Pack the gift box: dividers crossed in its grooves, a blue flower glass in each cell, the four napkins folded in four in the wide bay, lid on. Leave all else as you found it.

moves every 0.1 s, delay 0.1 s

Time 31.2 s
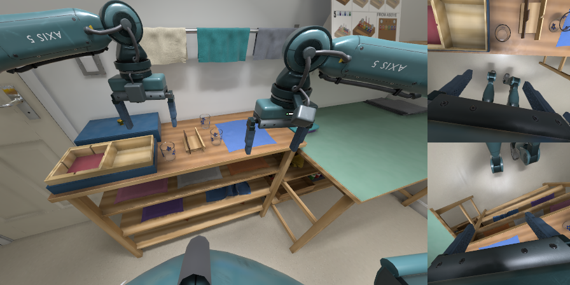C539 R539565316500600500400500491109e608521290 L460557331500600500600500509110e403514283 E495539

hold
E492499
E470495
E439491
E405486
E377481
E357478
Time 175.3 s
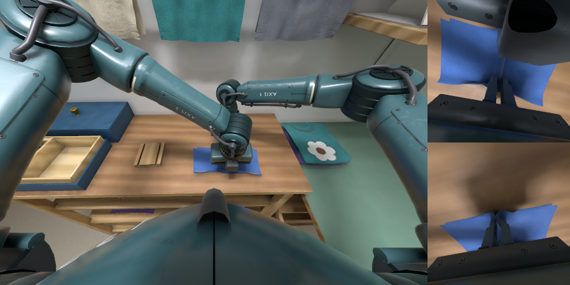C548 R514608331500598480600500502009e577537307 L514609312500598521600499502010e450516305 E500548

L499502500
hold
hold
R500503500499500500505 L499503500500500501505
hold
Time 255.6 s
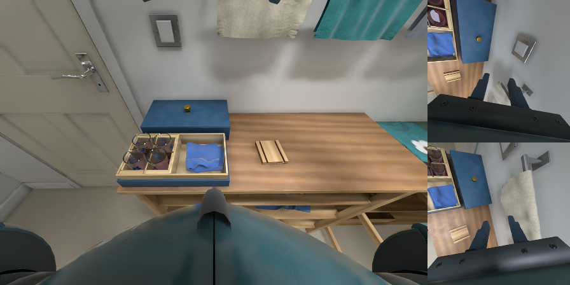C548 R531504349474579555499443582040e600496281 L471504349525579556500443582041e403492276 E500548

B502463500
B501464500
B501465500
B501467500
B502470500
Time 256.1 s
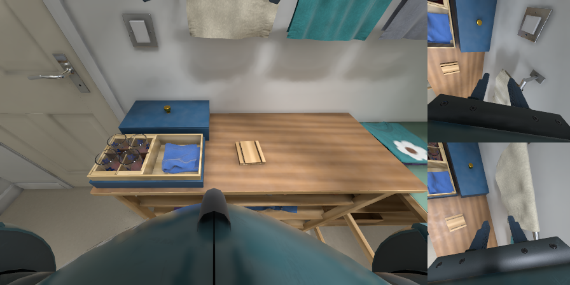C548 R531504349474579555499443582040e599496281 L471504349525579556500443582041e403492276 E500548

B501474500
B501478500
B501482500
B501487500
R500500501 B500492500
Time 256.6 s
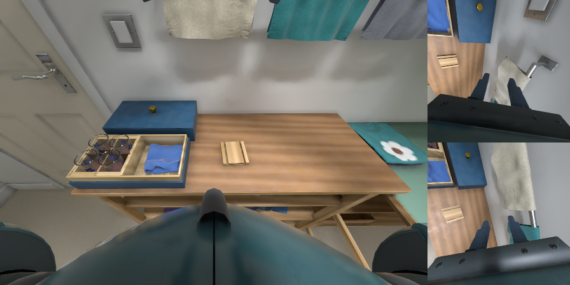C548 R531504349474579555499443582040e599496281 L471504349525579556500442582041e403492276 E500548

hold
hold
hold
hold
hold
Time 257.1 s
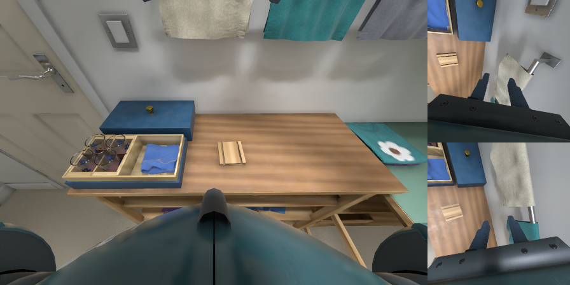C548 R531504349474579555499443582040e600496281 L471504349525579556500443582041e403492276 E500548

E500497
E500478
E500449
E500421
E500409
E500419
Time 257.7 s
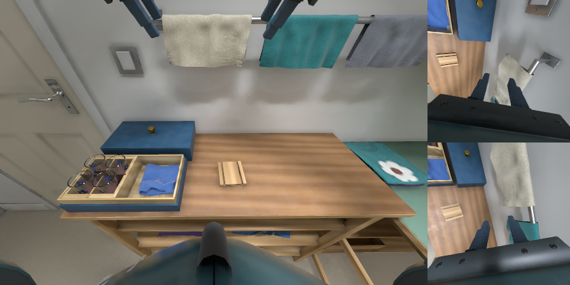C539 R531508348474579555499443582040e599500280 L471508347525579556499443582041e403497275 E500538

E500448
hold
hold
hold
hold
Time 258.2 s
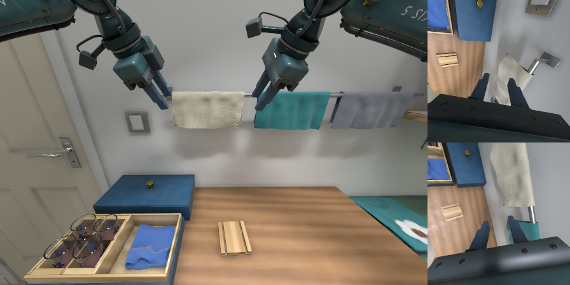C522 R531515347474579555499443582040e599507279 L471515347525579556499443582041e403504274 E500522

hold
hold
R497496505499500500500 L501496505499500500500
R493492510497500500500 L502492509497500500500
R490490513496500500500 L503489513496500500500
R490488515496500500500 L503488515496500500500
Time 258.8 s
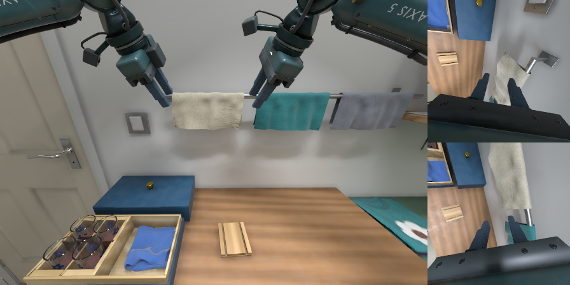C522 R529513350474581553499445584040e596506281 L471513349525581553499445583041e405503275 E500522

R489487516496500500500 L504487516496500500500
R489486518496500500500 L504486516495500500500
R489488519496500500500 L503488517495500500500
R491491519496500500500 L502492518497500500500
R494496519 L501498519
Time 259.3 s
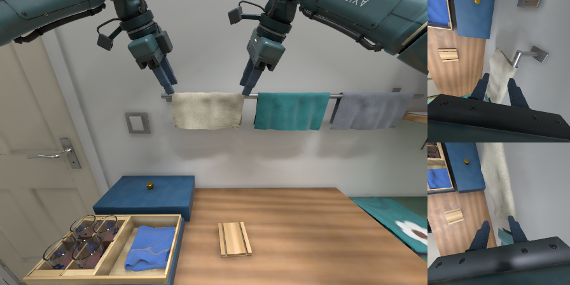C522 R523507359474585546499452588040e580503287 L473506358525585546499452588041e419500282 E500522

R496501520 L501502519500500500500
R499504520 L501504518
R500505517 L500504515
R500502510 L499502509
hold
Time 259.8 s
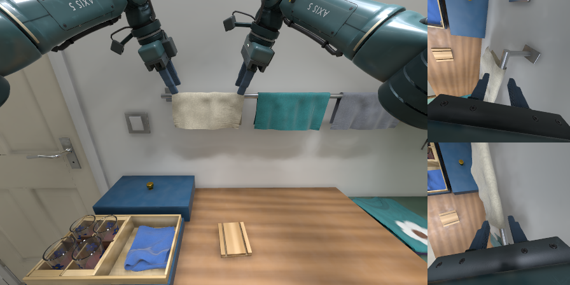C522 R522508369474586545499453588040e567504290 L473507367526585545500453588041e428502287 E500522

hold
L500500500
hold
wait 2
R500503501 L500502501
R500506503 L500505503500500500497
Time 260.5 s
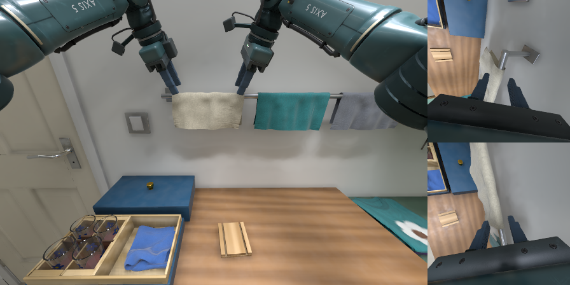C522 R522507369474585545499453588040e566504291 L473508367526585546499453588041e429502287 E500522

R500508504 L500508504
R500508504500500500497 L500509504
R500508504 L500508504
R500508504500500501497 L500508505499499500500
R501508504 L500508504
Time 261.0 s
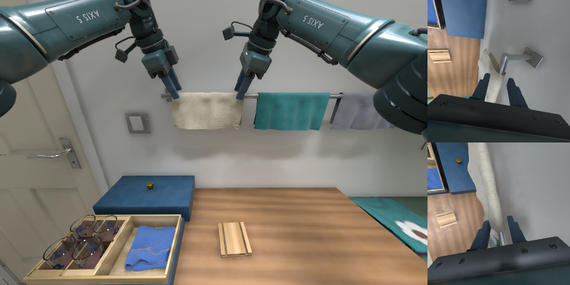C522 R522512371474585545499453588036e568506292 L473511369526585546499453588038e427504288 E500522

R501507503 L501507503
R500504501 L500503502500500500497
L500501501500500500497
L500500500
hold
hold
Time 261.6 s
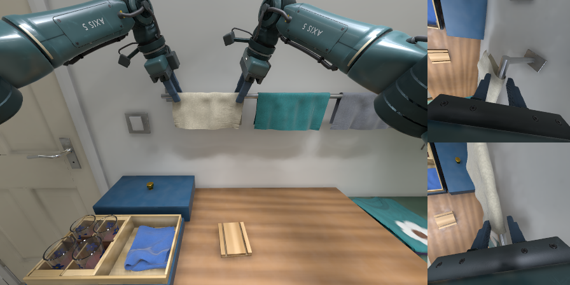C522 R522514372473585545499453588036e569507293 L473514371525586545499454589035e428505289 E500522

hold
R500500500500500500497 L500500500500500500497
hold
L500500500500500500497
R500500500500500500497
L500500500500500500497
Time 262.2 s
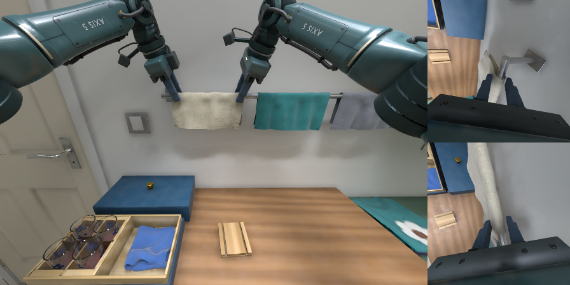C522 R522514372473585545499453588033e569507293 L473514371525586545499454589029e428505289 E500522

R500500500500500500497
L500500500500500500497
R500500500500500500497
L500500500500500500497
R500500500500500500497
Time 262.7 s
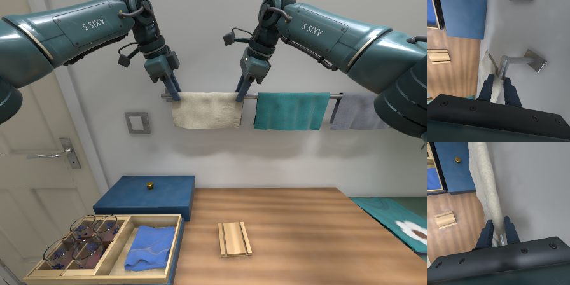C522 R522514372473585545499453588024e569507293 L473514371525586545499454589023e428505289 E500522

L500500500500500500497
R500500500500500500497
L500500499500500500497
R499500500500500500497
hold
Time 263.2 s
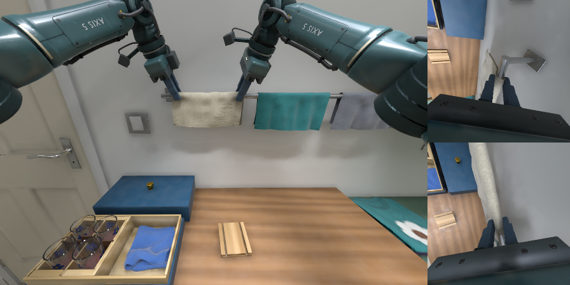C522 R522514372473585545499453588018e569507293 L473514371525585545499453588018e428505289 E500522

hold
hold
hold
hold
hold
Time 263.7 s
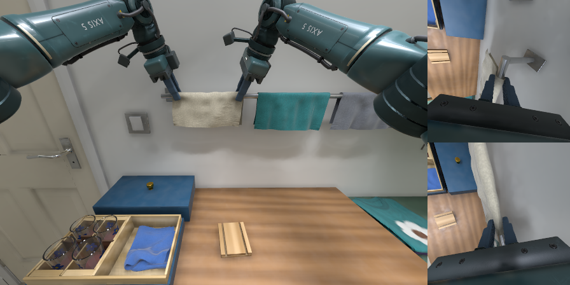C522 R522514372473585545499453588018e569507293 L473514371525585546499453588018e427505289 E500522

R500500500500500500497
R500499500
L500499499
R500498499
L500498498
R499497499
L500497498
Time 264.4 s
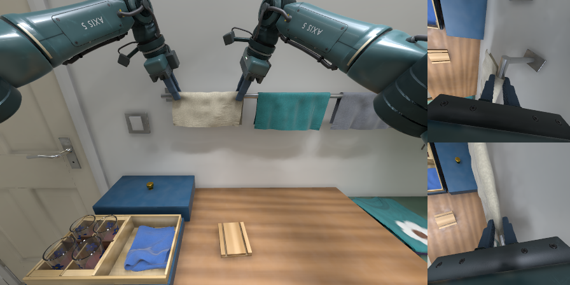C522 R522514372473585545499453588018e569507292 L473513371525585545499453588018e428505289 E500522

R500496498 L500497498500500500497
L500497498
R500497499 L500497498
R500497499
L500498498
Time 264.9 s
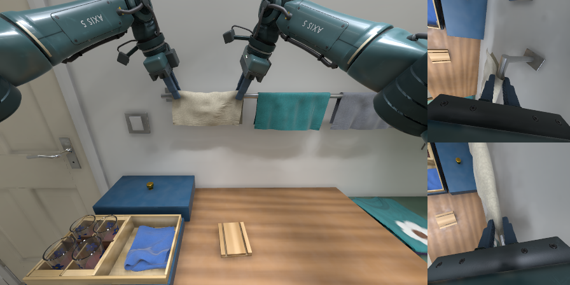C522 R522513372473585545499453588018e568507292 L473513370525586545499453588018e428504289 E500522

R500497499 L500498498
L500498498
R500497499 L500498498500500500497
R500497499 L500498499500500500497
L500500499500500500497
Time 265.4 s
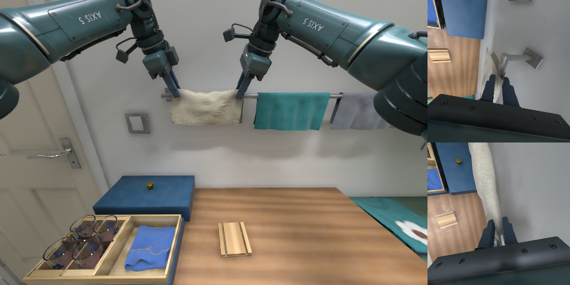C522 R522512371473585545499453588018e568506292 L473511370525585546499453588016e428504288 E500522

R500498499 L500500500500500500497
R500499500500500500497 L500500500499500500497
R500499500500500500497 L500501500499500500497
R500500501500500500497 L500501500
R500500501 L499500500500500500497
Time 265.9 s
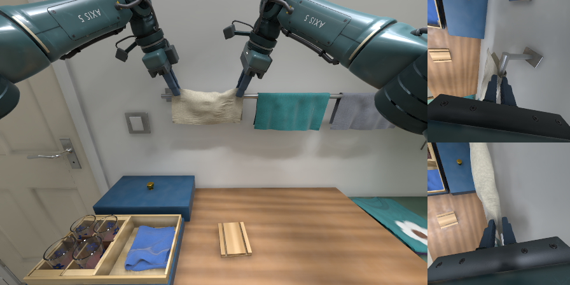C522 R522511371473585545499453588014e568506292 L473511369525585546499453588009e428504288 E500522

R500501501500500500497
R500500501 L500500502
R500501501500500500497 L500500502
L500500501500500500497
R501502502499500499497 L500500502
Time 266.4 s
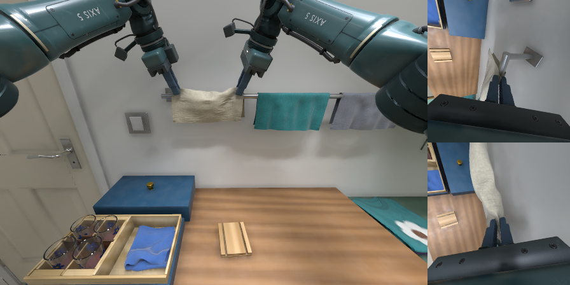C522 R522510370473585546499453588008e568505292 L473510368525586545499454589004e428503288 E500522

hold
R500503502500500500497
hold
L499502503500500500507
R500503502499500500507
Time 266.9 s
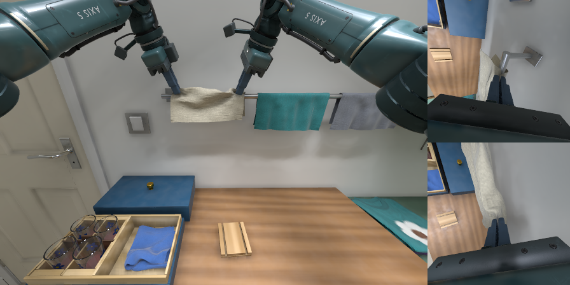C522 R522510370473585546499452588002e568505292 L473510369525586545499454589003e429503288 E500522

hold
hold
hold
hold
hold
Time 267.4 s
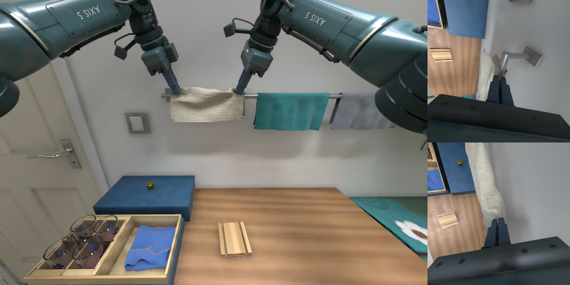C522 R522510370473585545499453588002e568505292 L473510369525586545499454589003e429503288 E500522

hold
hold
hold
hold
hold
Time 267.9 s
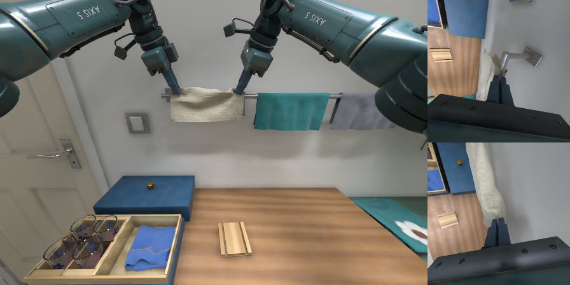C522 R522510370473585545499453588002e568505292 L473510369525586545499454589003e429503288 E500522

hold
R500503502500500500490 L500502503500500500490
hold
hold
hold
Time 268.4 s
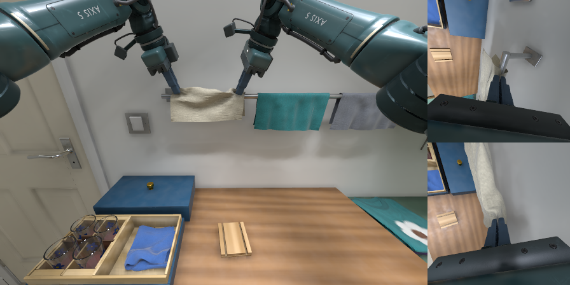C522 R522510370473585546499452588002e568505292 L473510369525586545499454589002e429503289 E500522

hold
hold
R500498499499500499500 L499498500501500500500
R500493496 L499493498
R500489493 L499489495
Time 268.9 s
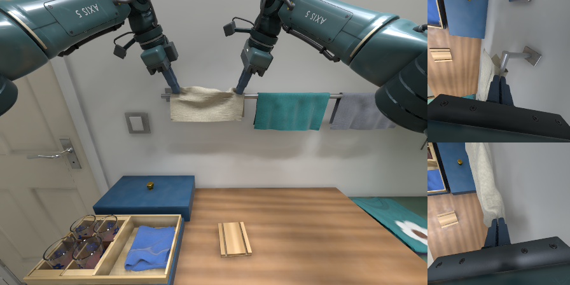C522 R522509370474585545499453588002e567505291 L473509368525585546499453588002e429503288 E500522

R501487491 L500486492
R501486491 L500485491
R500486490 L500486491
R500486489 L500486490
R501487488 L500486488
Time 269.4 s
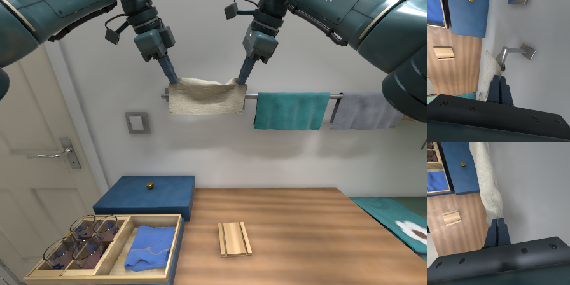C522 R522502365474585545499453588002e566502289 L473502364525585546499453588002e430500286 E500522

R500487486 L500487486
R500487484 L499488485
R500488483 L500489483500501500500
R500489483499500500500 L500489482
R501492482498500499500 L500492481498500500500
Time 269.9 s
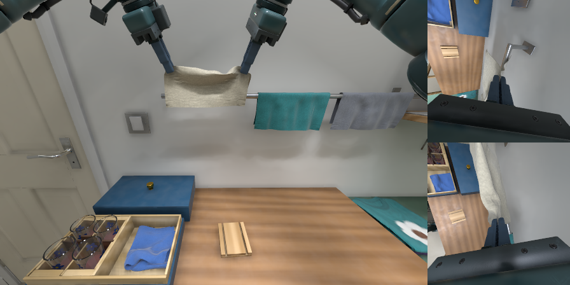C522 R522495357474585545499453588002e568498285 L473495356526585546499453588002e429497282 E500522

R500495480497500499500 L500497480496500500500
R500500478495500500500 L501501479495500500500e491496491
R501504478494500500500 L500505478494500500500
R501508479493500500500 L500510480494500500500
R500512482493500500500 L500513484494500500500
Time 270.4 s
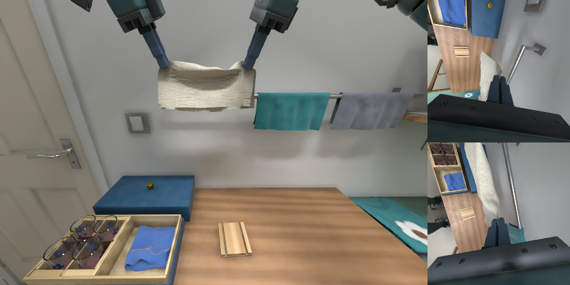C522 R522495346474589538499460592002e572496283 L473495345525588539499460592002e424494278 E500522

R500518488494500500500 L500518489494500500500
R500522492495500500500 L501522493495500500500
R500524494495500500500e515507502 L501524495495500500500
R500524495495500500500 L500524495495500499500
R500524496495500500500 L500524495495500499500
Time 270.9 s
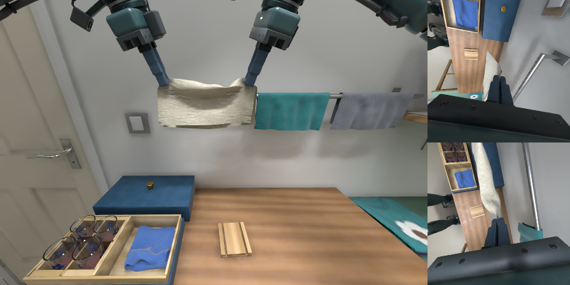C522 R522505340475592529499469595002e580500283 L473506340525592531499469595002e417498278 E500522

R500525496495500500500 L500524496495500500500
R500525497495500500500 L500525498495500500500
R500524498496500500500 L500524498496501500500
R500524499496500500500 L499524499496501500500
R500524499495500500500 L500524500495500500500
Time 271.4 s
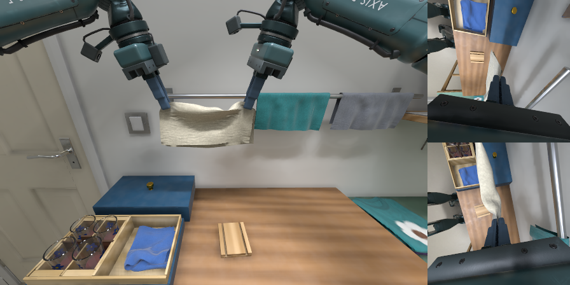C522 R522518338475594522499477597002e586505286 L473519338526594523500476597002e411503280 E500522

R501524500495500500500 L500524501495499500500e495507502
R500524500496500500500 L500523500496500500500
R500523499496500500500 L500522499496500500500
R500522500496500500500 L500522500496500500500
R500522501496500500500 L500522501496500500500
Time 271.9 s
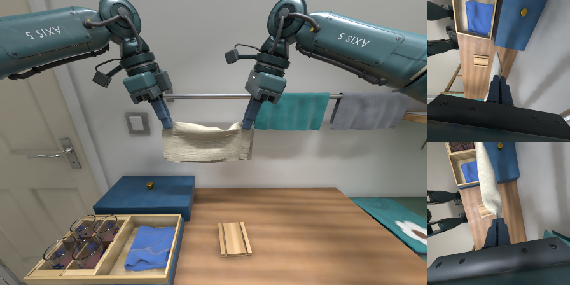C522 R522531338475596514499485599002e589511289 L473531338526595515499484599002e408507282 E500522

R500522500496500500500 L500522500496500500500
R500521499496500500500e504507502 L500521500496500500500
R500520500496500500500 L500520500496500500500
R500519500496500500500 L500519500497500500500
R500519500497500500500 L500519500497500500500
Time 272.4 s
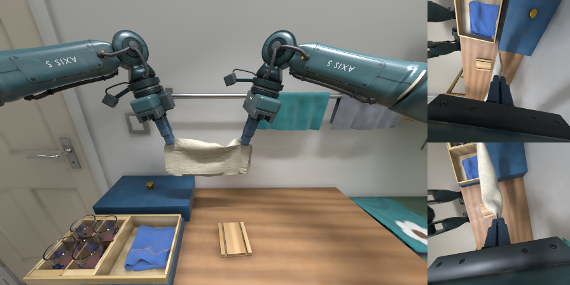C522 R522542338475596507499492600002e591515291 L473542338526596509499491600002e406512284 E500522

R500518500497500500500 L500518500497500500500
R500517500497500500500 L500517500497500500500
R500517500497500500500 L500517500497500500500
R501515500497500500500 L500516500497500500500e499503502
R500514500497500500500 L500514500497500500500
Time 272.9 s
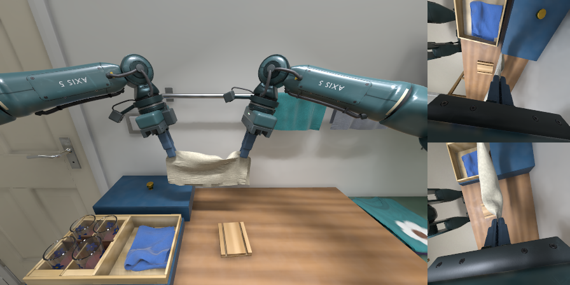C522 R522552338475597502499498600002e592520292 L473552338526597503499497600002e405516286 E500522

R500513500498500500500 L500512499498500500500
R500508500 L500508499
L500502500499500500500
hold
L500500500
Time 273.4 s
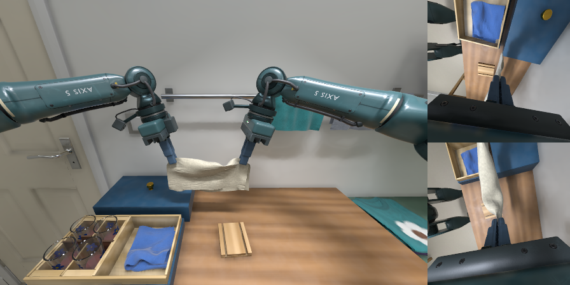C522 R522556338475597499499500600002e593523293 L473556338526597500499500600002e405518287 E500522

hold
hold
hold
B500499500
B500496500
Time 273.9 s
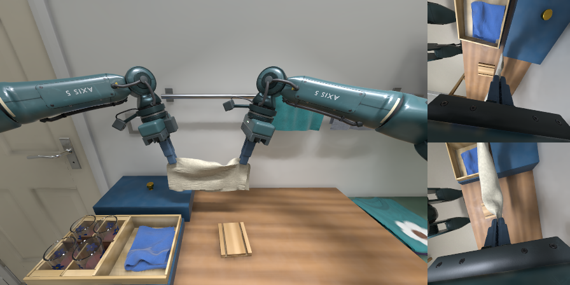C522 R522556338475597499499500600002e593522293 L473556338526597500499500600002e405518287 E500522

B500491500
B500486500
B499481501
B499477501
B499474501
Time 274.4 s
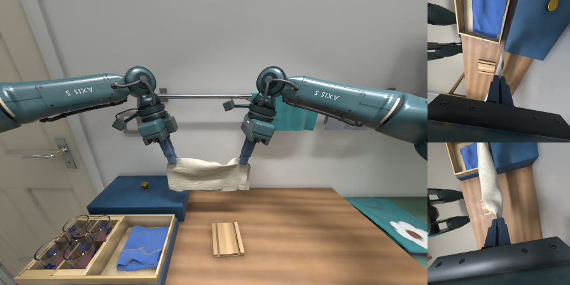C522 R522556338475597499499500600002e592522293 L473557338526597500499500600002e404518287 E500522

B500471501
B499468501
B499465501
B499463501
B499462501
